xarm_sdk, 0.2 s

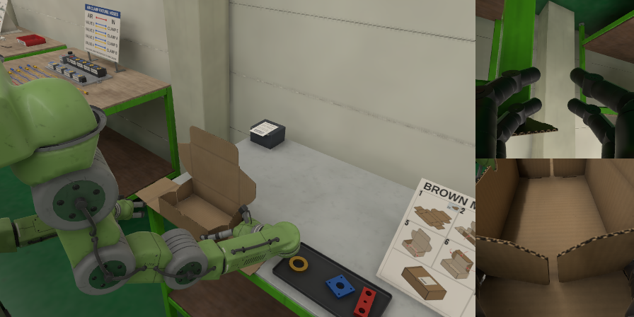R 506 -97 827, 1 91 -42, 100 -1 0, 126, tips 19 -84 138, 18 82 139, -18 81 141, -18 -84 140. L 413 268 762, 71 39 -59, -49 87 0, 29, tips 19 23 147, 18 -22 146, -18 -22 146, -18 23 147. Base. Camera -73 -672 1614, 63 56 -54, 67 -75 0
right.set_servo_cartesian([506.3, -97.5, 826.6, -179.8, -65.1, 89.3])
right.set_gripper_position(850)
right.move_thumb(18.6, -83.8, 138.3)
right.move_index(18.4, 81.6, 139.1)
right.move_middle(-18.4, 81.3, 140.8)
right.move_ring(-18.4, -83.8, 139.6)
left.set_servo_cartesian([412.6, 267.8, 762.0, -179.9, 54.0, -150.8])
left.set_gripper_position(197)
left.move_thumb(18.8, 22.7, 146.6)
left.move_index(18.4, -22.5, 146.4)
left.move_middle(-18.4, -21.8, 146.0)
left.move_ring(-18.4, 22.8, 146.7)
base.move(0.0, 0.0, 0.0)

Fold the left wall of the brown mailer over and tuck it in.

right.set_servo_cartesian([506.5, -97.0, 825.2, -179.7, -65.2, 89.3])
right.move_thumb(18.5, -71.9, 143.3)
right.move_index(18.4, 61.7, 146.1)
right.move_middle(-18.4, 25.3, 147.9)
right.move_ring(-18.4, -24.9, 148.5)
left.set_servo_cartesian([422.2, 267.4, 796.8, -180.1, 53.9, -151.8])
left.set_gripper_position(196)
left.move_thumb(18.8, 22.8, 146.6)
left.move_index(18.4, -22.8, 146.2)
left.move_middle(-18.4, -22.2, 146.1)
left.move_ring(-18.4, 22.0, 146.1)
base.move(0.1, 0.0, 0.0)
